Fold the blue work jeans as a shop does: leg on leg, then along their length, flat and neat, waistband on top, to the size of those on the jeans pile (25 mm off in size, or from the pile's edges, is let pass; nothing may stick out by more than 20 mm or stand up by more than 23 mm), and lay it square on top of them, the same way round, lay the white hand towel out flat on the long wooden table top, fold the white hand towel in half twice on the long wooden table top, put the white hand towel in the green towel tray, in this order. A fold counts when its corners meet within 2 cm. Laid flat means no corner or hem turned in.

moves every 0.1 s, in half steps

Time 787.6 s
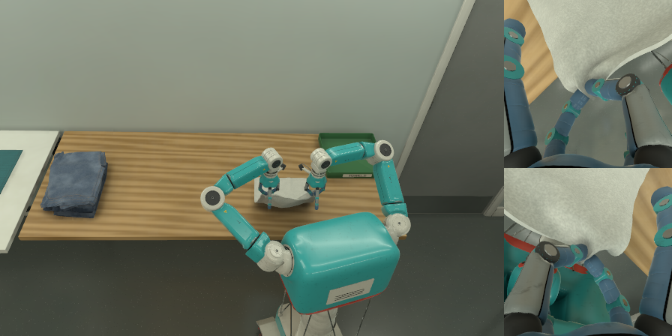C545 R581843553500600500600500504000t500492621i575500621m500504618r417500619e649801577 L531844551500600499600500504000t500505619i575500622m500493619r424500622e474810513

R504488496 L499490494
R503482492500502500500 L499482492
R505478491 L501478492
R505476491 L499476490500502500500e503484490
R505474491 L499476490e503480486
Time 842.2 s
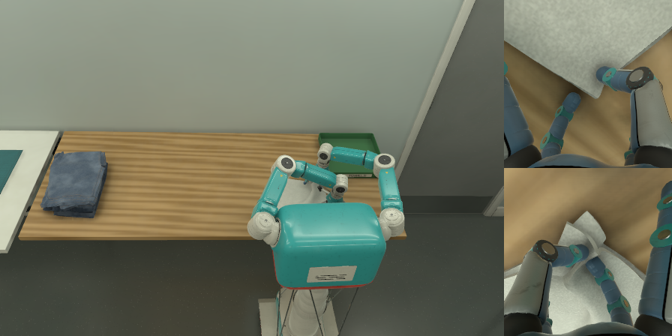C545 R605902628500600500519500402001t500492620i583500619m500506618r421500621e668838594 L616907583498600509481491598027t500520623i596500608m500480623r410500614e548831580

L500504498
hold
L500502500
hold
hold
L500502498
Lt500502501
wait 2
Lt500499500m500503499r494500495
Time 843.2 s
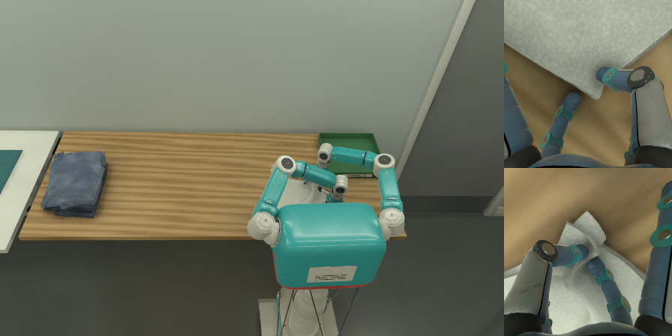C545 R605902628500600500519500402001t500492620i583500619m500506618r421500621e668838594 L616907583498600509481490598027t500520623i596500608m500480623r410500614e548832580

L500502500t500496499i498500502m500508497r495500496
L498502502t500490496i496500504m500515493r498500498
Lt500484492i495500504m500523487r502500502
L500502500t500501501i501500499m500496502r497500497
L500502502t500498499i501500499m500502500r499500499
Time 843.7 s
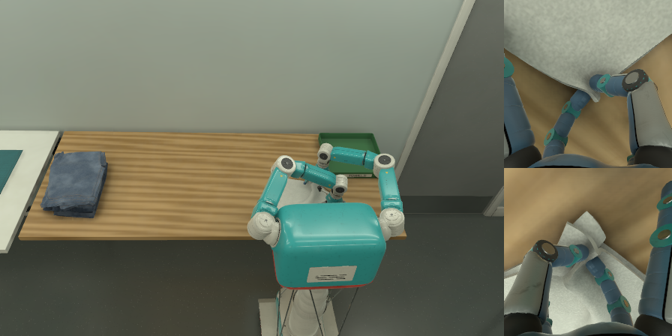C545 R605902628500600500519500402001t500492620i583500619m500506618r421500621e668838594 L616908584498600509481490598005t500512620i592500612m500493618r407500612e548832580

Lt500489494i498500502m500514491r502500501
L498502502t500482488i495500504m500527479r505500504
L498502502t500479485m500529474r505500504
L500502502i495500504m500528475r505500504
L500502504t500479485i494500504m500528474r506500504
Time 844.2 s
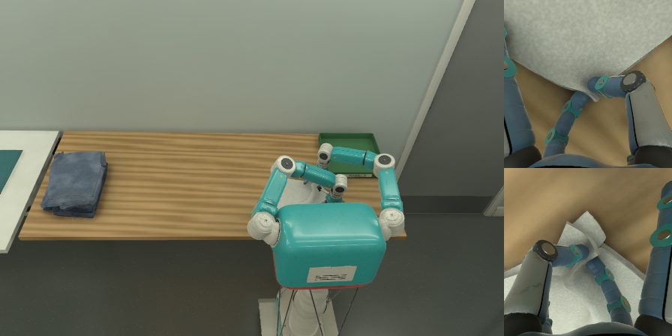C545 R605902628500600500519500402001t500492620i583500619m500506618r421500621e668838594 L615908585498600509481491598001t500509618i589500614m500494617r411500615e548832580

Lt500479484m500529473r506500504
L498502502i496500503r506500504
Lt500478483i495500503m500530472r506500503
hold
Li498500501r503500502
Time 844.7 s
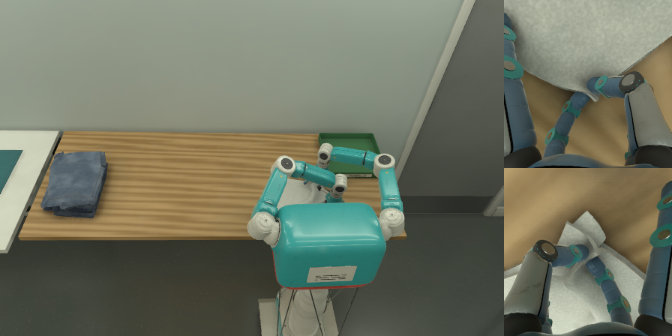C545 R605902628500600500519500402001t500492620i583500619m500506618r421500621e668838594 L615908585498600509481491598001t500508619i584500618m500494618r421500620e548832580

Li497500502r504500502
Li496500502m500531471
Li497500502r501500500
Lr501500500
Lt500478482i497500502r501500500
Li498500501
Li499500500
R500496500
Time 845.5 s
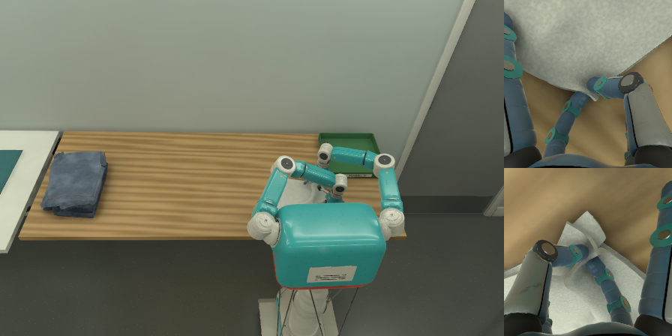C545 R605902628500600500519500402001t500492620i583500619m500506618r421500621e668838594 L615908585498600509481491598001t500508619i583500618m500494618r425500622e548832580

R500492500 L498498500i497500502
R500484500 L498490500498500498500i495500503
R500476500 L498478500496498498500
R500470498500498500500 L496468498494498497500i498500501
R500464498 L496460498492498497500i499500500
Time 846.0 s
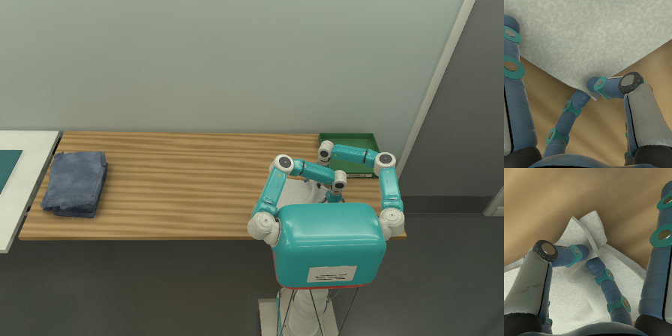C545 R605897628500600500520500402001t500492620i583500619m500506618r421500621e668835594 L615903585499600505480495598000t500508619i580500620m500494618r425500622e546831581

R502458500 L496456498492498497500i499500500
R502458500 L498452500492498497500i498500501m500531470
R502458500500502500500 L498452498494500499500i497500501
R502456500 L498454496
R502456500500502500500 L498454496498502500500
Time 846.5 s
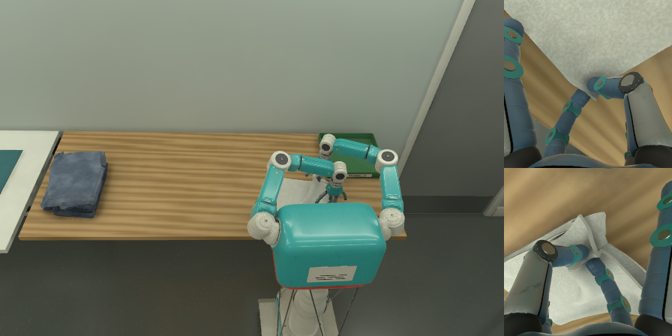C545 R605886629500600500519500402001t500492620i583500619m500506618r421500621e669830593 L614891585501600500480500598000t500508619i576500622m500494618r425500622e543826581

R500458498500504500500 L498454496500504500500
R500458500 L496454498500504500500
R502458500500502500500 L498454498
R502456500500502500500 L498452498500502500500
R502458498 L498454496
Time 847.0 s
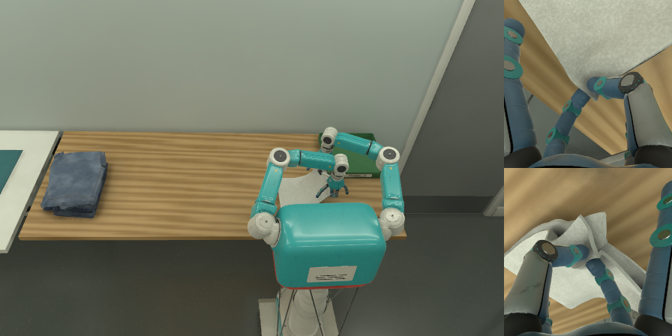C545 R606875629500600500517500401001t500492620i583500619m500506618r421500621e668825592 L613879585501600500482500598000t500508619i576500622m500494618r425500622e541820580

R502458498500502500500 L498454496500504500500
R502458500500504500500 L500452498
R504458500 L498454498
R502458498500502500500 L498456498500502500500
R502462498500502500500 L500460496
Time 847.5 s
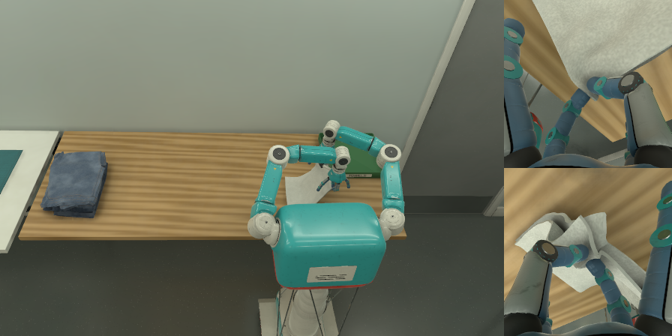C545 R606865629500600500515500401001t500492620i583500619m500506618r421500621e668820591 L613868585501600500485500599000t500508619i576500622m500494618r425500622e541814578

R502470500500502500500 L500466498500502500500
R502476498 L500474498500502500500
R500482498 L500480498
R500488500 L500486498
hold
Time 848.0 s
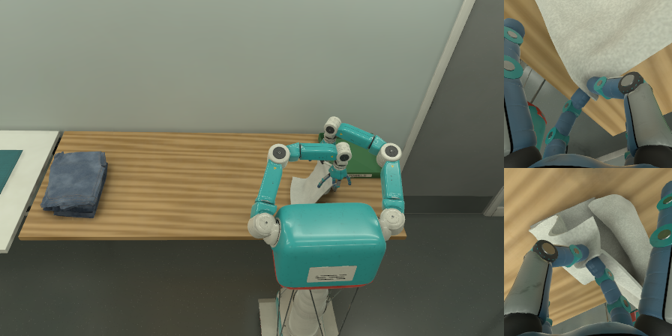C545 R607861629500600499514499401001t500492620i583500619m500506618r421500621e667817590 L613863585501600500486500599000t500508619i576500622m500494619r425500622e541811577

R500496498
hold
hold
R500496498500502500500
hold
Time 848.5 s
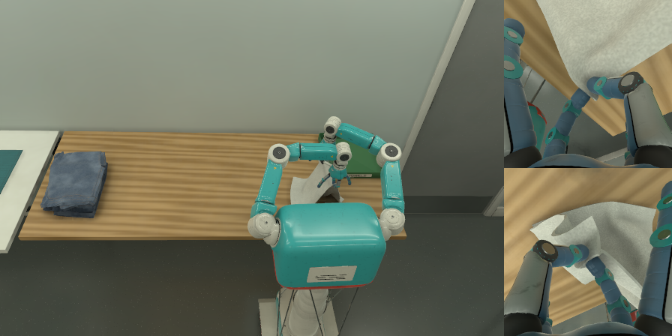C545 R606860629500600499513499401001t500492620i583500619m500506618r421500621e667817590 L613863585501600500486500599000t500508619i576500622m500494619r425500622e541811577

hold
hold
hold
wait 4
R504502496502502500500 L500500496500502500500
R505508493502504500500 L499504492500504500500
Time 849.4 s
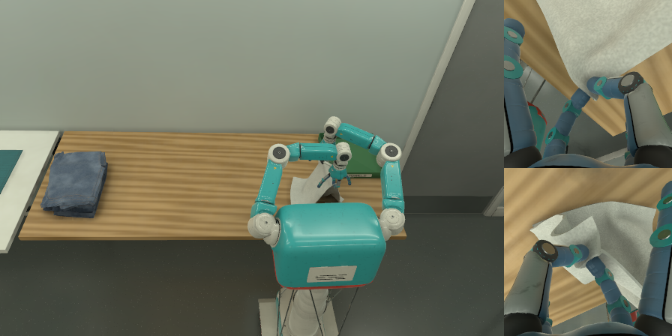C545 R606861629500600499513499401001t500492620i583500619m500506618r421500621e667817590 L613863585501600500486500599000t500508619i576500622m500494619r425500622e541811577

R509514489500506500500 L497510490500508500500
R511520487500508500500 L497514486500510500500
R514526484500512500500 L496518484500512502500
R516532480500514500500 L494522483500514502500
R518534478500516500500 L494526481500516500500
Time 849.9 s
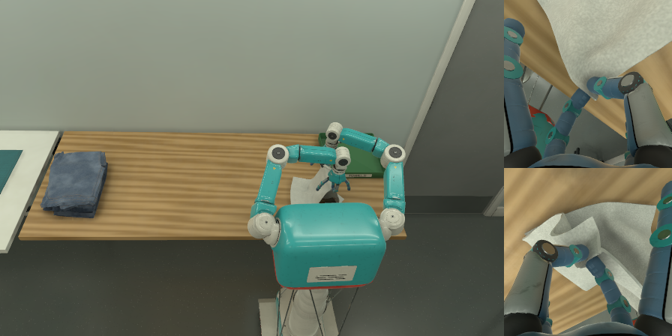C545 R609867626500600500505500400001t500492620i583500619m500506618r421500621e673820590 L612867582500600500495500600000t500508619i576500622m500494618r425500622e540813578

R518534478500516500500 L494524481500514500500
R516534478500514500500 L496524480500514500500
R516534480500514500500 L496524478500516500500
R518532480500514500500 L494524481500516500500
R516528480500514500500 L494522483500514500500
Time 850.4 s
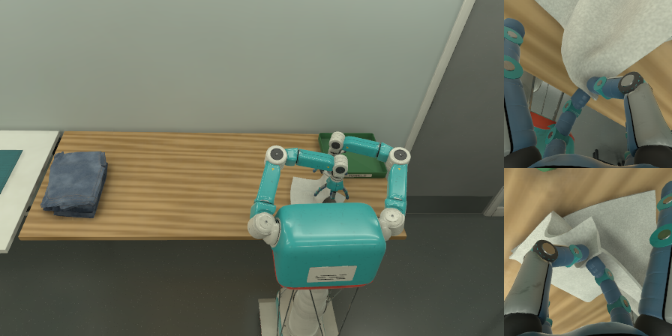C545 R614877620500600500490500401001t500492620i583500619m500506618r421500621e680823589 L610875577500600500510500599000t500508619i576500622m500495618r425500622e538817579

R512524483500512500500 L496518484500512500500
R509520487500510500500 L497514488500508502500
R507514491500506500500 L497508490500506502500
R507508493500504500500 L499504492500504500500
L500500496
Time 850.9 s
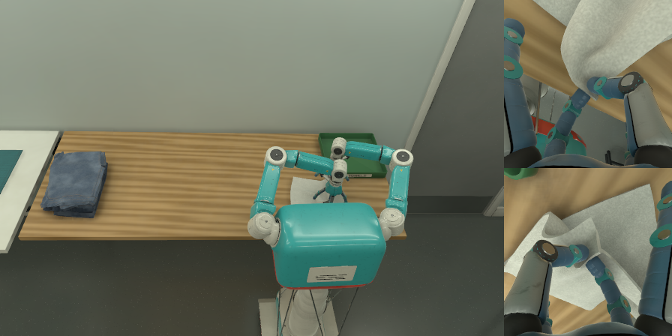C545 R617883617500600500482500402001t500492620i583500619m500506618r421500621e684825589 L609879574500600500518500598000t500508619i576500622m500495618r425500622e538819580

hold
L500498498
hold
B499500500
B490500500
B476500500
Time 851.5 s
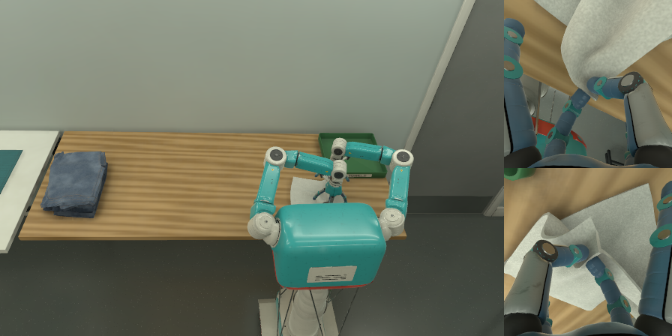C545 R617884616500600500482500402001t500492620i583500619m500506618r421500621e684825587 L609880573500600499518501598000t500508619i576500622m500495618r425500622e538819578

B464500499
B459500499
B463500499
B476500499
hold
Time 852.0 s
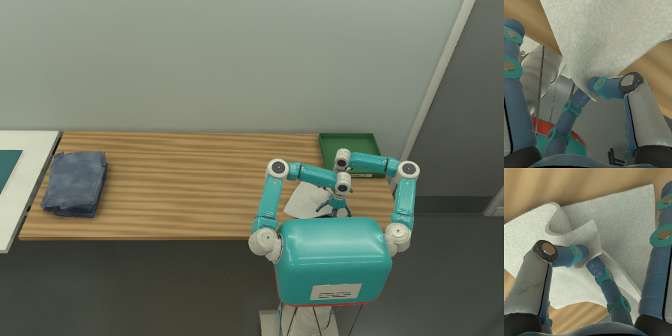C545 R618883597500600500482500402001t500492620i583500619m500506618r421500621e685825570 L610879554500600500518500598000t500508619i576500622m500495618r425500622e539819561

hold
hold
hold
hold
hold
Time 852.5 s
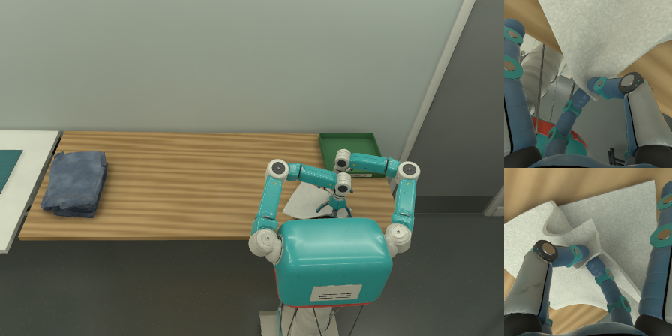C545 R618883597500600500482500402001t500492620i583500619m500506618r421500621e685825569 L610879554500600500518500598000t500508619i576500622m500495618r425500622e539819560

hold
hold
R502498496500502500500 L500500496500502500500
R503502494 L500506496
R505508491500506500500 L499512492500504500500
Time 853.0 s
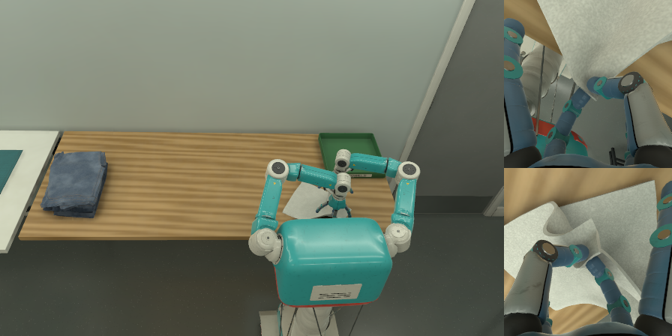C545 R619883597500600500481500402001t500492620i583500619m500506618r421500621e685825569 L610880554500600500519500598000t500508619i576500622m500495618r425500622e539819561

R509510487500508500500 L497516490500508500500
R510512485500510500500 L495520488500510500500
R510516483500510500500 L495526488500512500500
R512518483500512500500 L497528488500512500500
R512518481500512500500 L497528486500512500500
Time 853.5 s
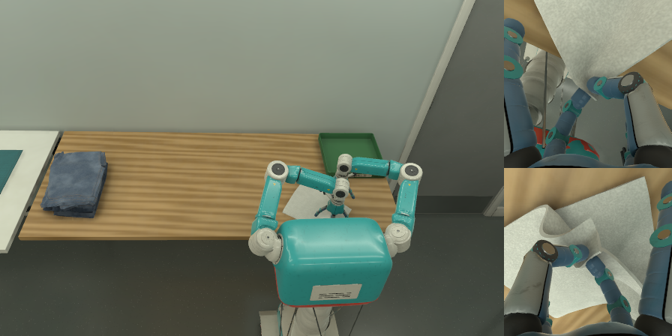C545 R621888594500600500472500404001t500492620i583500619m500506618r421500621e689827568 L609887552500600500528501596000t500508619i576500622m500495618r425500622e539823562

R512516481500510500500 L497526486500512500500
R510514483500510500500 L497524488502510500500
R509512487500510500500 L497520490502508500500
R507510489500508500500 L497516492500508500500
R505506491 L497510494
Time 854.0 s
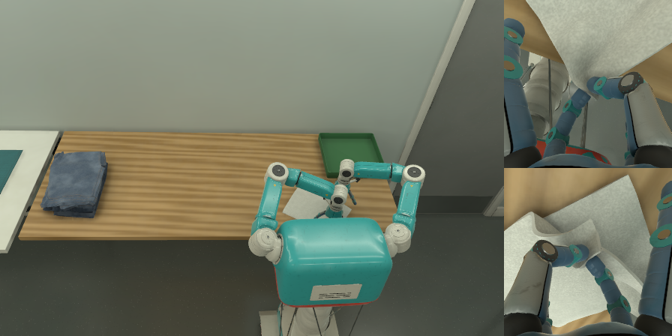C545 R624892590500600500464500407001t500492620i583500619m500506618r421500621e692828567 L608893549500600500536500593000t500508619i576500622m500495618r425500622e539826562

R503504494500502500500 L497506494500504500500
R502500496500502500500
R502498498
hold
hold
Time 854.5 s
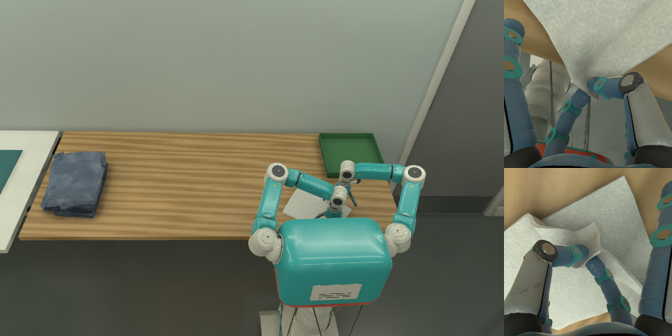C545 R624893589500600500462500407001t500492620i583500619m500506618r421500621e693829567 L608894549500600500538500593000t500508619i576500622m500495618r425500622e539827562

hold
hold
hold
hold
R500498496500502500500 L500500496
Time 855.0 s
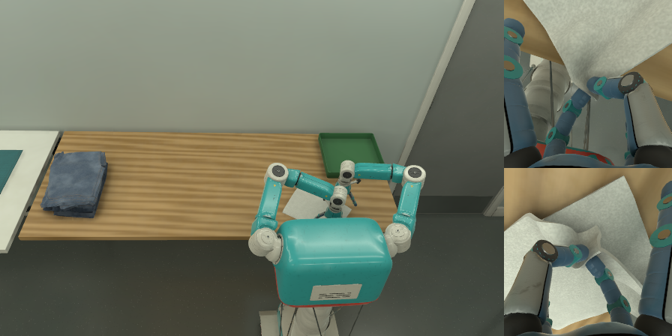C545 R624893589500600500462500407001t500492620i583500619m500506618r421500621e693829567 L608894549500600500538500593000t500508619i576500622m500495618r425500622e539827562

R501500492 L499502494500502500500
R505504487500506500500 L499504492500506500500
R507506485500508500500 L497506490500508500500
R508508481500508500500 L497508488500508500500
R510508477500510500500 L495510486500510500500
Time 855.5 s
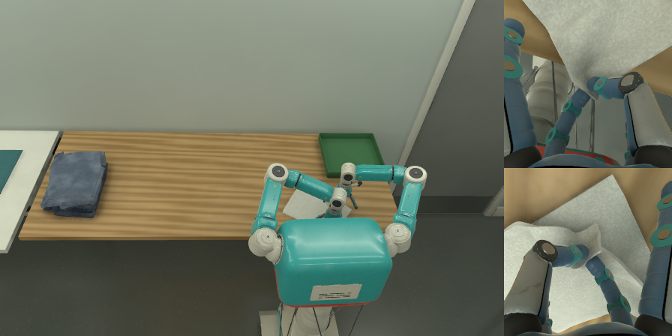C545 R626895586500600500458500409001t500492620i583500619m500506618r421500621e694829566 L608896547500600500542500591000t500508619i576500622m500495618r425500622e539828563

R510510477500512500500 L494512485500512500500
R510510477500512500500 L494512485500510500500
R510510477500512500500 L496512484500510500500
R510510477500510500500 L496512484500512500500
R510510477500510500500 L495510486500510500500
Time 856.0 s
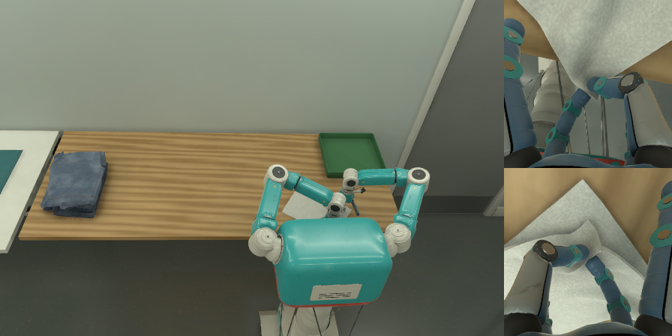C545 R628899581500600500448500414001t500492620i583500619m500506618r421500621e698830565 L606900543500600500552500586000t500508619i576500622m500495618r425500622e539830563

R510510477500510500500 L495510486500510500500
R508508481500508498500 L497508488500508500500
R507504485500506498500 L499506490500506500500
R503502490500504500500 L497504492500504500500
R501502492500504500500 L497502494500504500500
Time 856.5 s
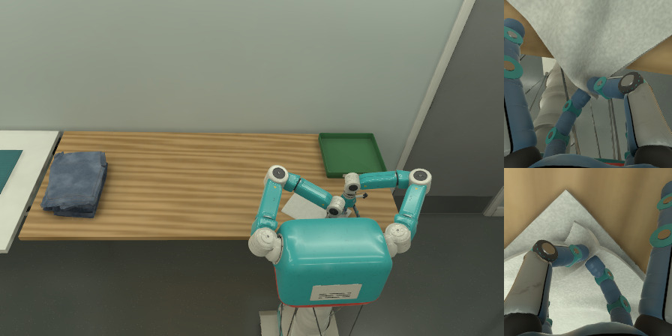C545 R630901577500600500443500418001t500492620i583500619m500506618r421500621e700831564 L605903541500600500557500582000t500508619i576500622m500495618r425500622e539831563

R502500496
hold
hold
hold
R502500496
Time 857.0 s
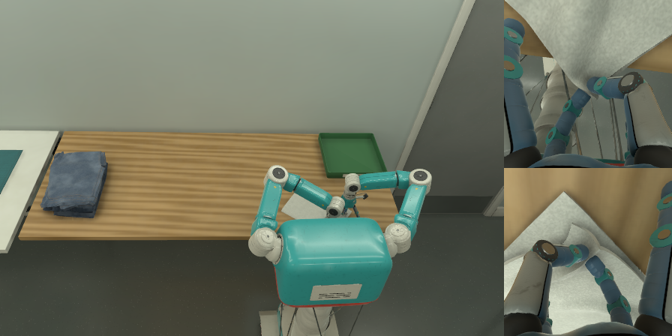C545 R630901576500600500442500419001t500492620i583500619m500506618r421500621e700831564 L605903540500600500558500581000t500508619i576500622m500495618r425500622e539831563

R504504496
R504504496
hold
R502498498t500514489i504500497m500480483r496500498
R504498500t500496499i506500495m500502499r488500492
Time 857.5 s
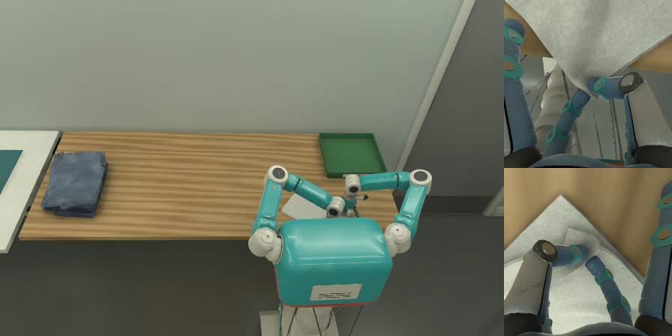C545 R631902576500600500442500419001t500492620i583500619m500506618r421500621e700832563 L605903540500600500558500582000t500508619i576500622m500495618r425500622e539831563

R504498500t500482503i512500491m500521504r487500491
R504496502t500479504i511500491m500525505
R502496502m500522505r492500493
R502496502t500494501m500510502
R502496504m500503501
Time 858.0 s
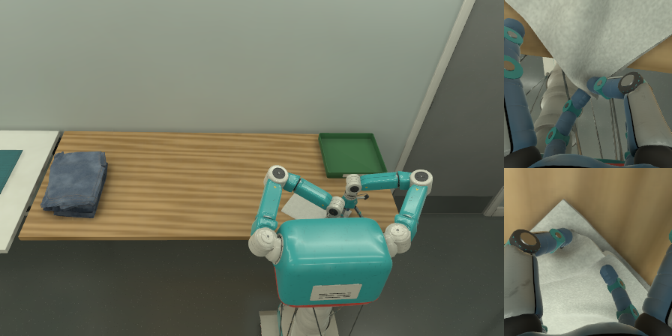C545 R632902576500600500442500419045t500471623i595500609m500529623r406500610e701832563 L605903540500600500558500582000t500508619i576500622m500495618r425500622e539831563

R502496504
R502496504
R505496506m500499500
R505494506
R505492506
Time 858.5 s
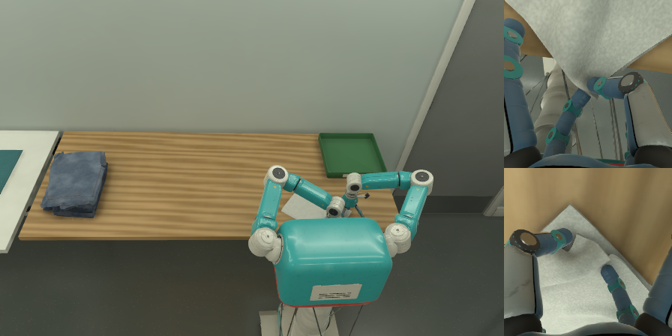C545 R633902578500600500442500419045t500471623i596500608m500529623r404500608e701832563 L605903540500600500558500582000t500508619i576500622m500495618r425500622e539831563

R505490508
R507486509
R507484511
R509482513
R509480513
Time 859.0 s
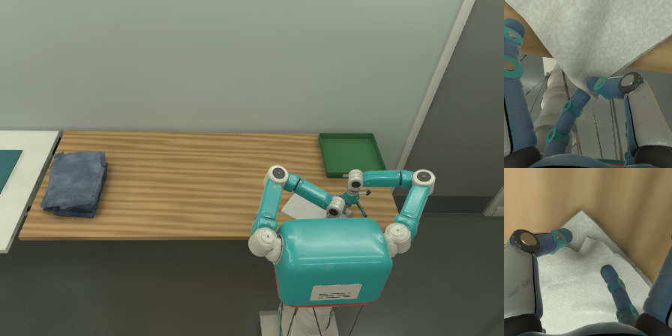C545 R635899581500600500442500419044t500471623i596500608m500529623r404500608e703830562 L605903540500600500558500582000t500508619i576500622m500495618r425500622e539831563

R509478513
hold
R502494502
hold
hold
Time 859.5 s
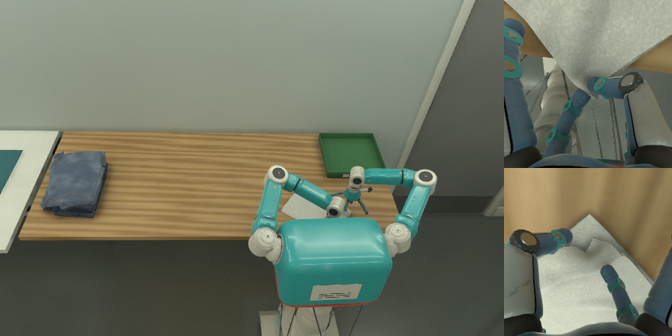C545 R636896583500600500442500419044t500471623i596500608m500529623r404500608e704829561 L605903540500600500558500582000t500508619i576500622m500495618r425500622e539831563

R498502498502500500500t500504500m500495500
R496506496t500505500
R493512495502500500500t500505500m500495500
R493516495504500500500t500503499m500495498r500500501e492502505
R491518495504500498500t500510496i499500501m500484494r502500502
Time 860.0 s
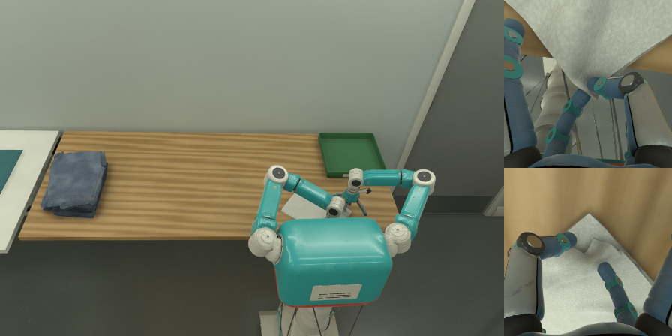C545 R635899582501600501442502419033t500476623i596500608m500523623r404500608e702830562 L605903540500600500558500582000t500508619i576500622m500495618r425500622e539831563

R492514497504500498500t500503499i500500501m500494498r501500501
R494510497t500507498i499500502m500490496r504500504
R496506496502500500500t500496502i501500500m500508503r499500499
R498502498
Rt500495502
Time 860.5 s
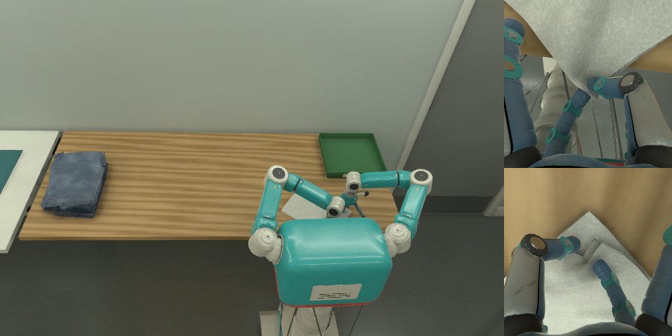C545 R633902582502600503442504419026t500480622i596500609m500519622r405500610e700831563 L605903540500600500558500582000t500508619i576500622m500495618r425500622e539831563

hold
hold
hold
R502498498
R502500498
R500502498
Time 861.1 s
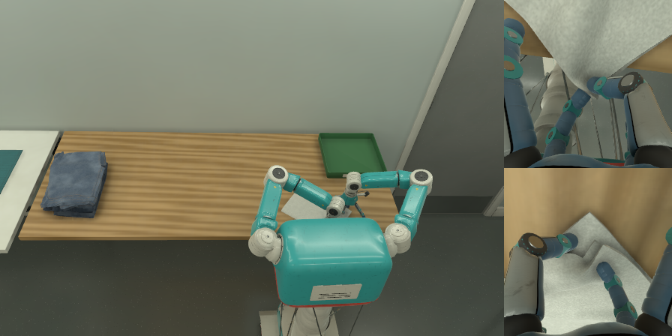C545 R633903582502600503442504419031t500478623i596500608m500522623r404500608e701831563 L605903540500600500558500582000t500508619i576500622m500495618r425500622e539831563

hold
R500500498
R500500498
R500502498
R500502500
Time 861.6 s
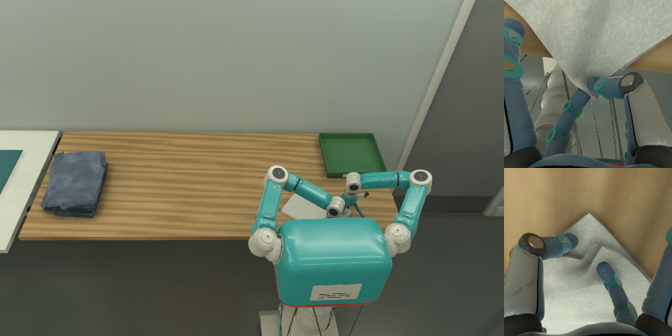C545 R633904582502600503442504419031t500478623i596500608m500522623r404500608e700832563 L605903540500600500558500582000t500508619i576500622m500495618r425500622e539831563

hold
R500500498
R500502498
hold
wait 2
R502500500
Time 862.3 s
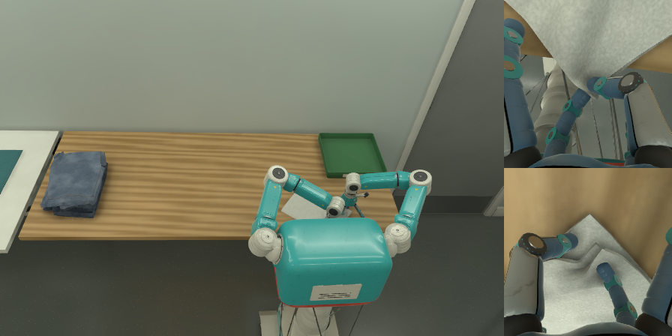C545 R633905582502600503442504419031t500478623i596500608m500522623r404500608e700832563 L605903540500600500558500582000t500508619i576500622m500495618r425500622e539831563

R504500500
R506500501m500501501
R508500503
R511500505
R513500507
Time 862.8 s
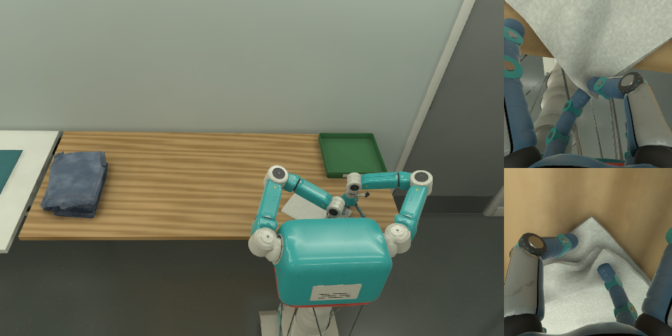C545 R635905583502600503442504419033t500478623i596500608m500524624r404500608e702832563 L605903540500600500558500582000t500508619i576500622m500495618r425500622e539831563

R513500507m500499500
R513500507
R513500507m500497499
R511502505m500496499
R508502503m500494499
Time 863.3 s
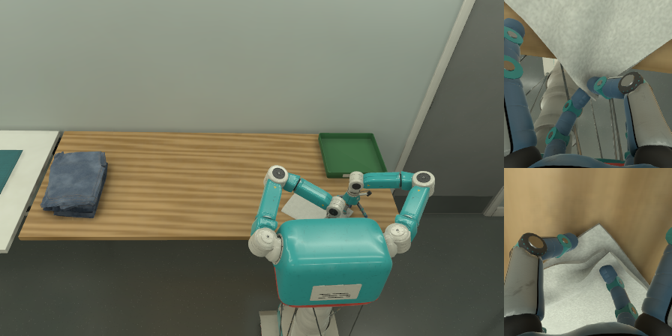C545 R637905585501600503442503419036t500478623i596500608m500527624r404500608e703832562 L605903540500600500558500582000t500508619i576500622m500495618r425500622e539831563

R508500503m500492498
hold
Rm500490497
Rm500489497 Lt500477481
Rm500489497
Rm500488497
